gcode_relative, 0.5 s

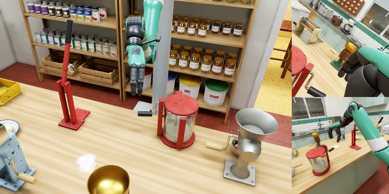R 739 153 229, 24 8 -97, 92 30 26, 60, tips 22 18 153, 29 98 154, 6 98 154. Camera 1518 461 766, -77 -27 -57, -34 94 2

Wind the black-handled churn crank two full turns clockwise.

M2
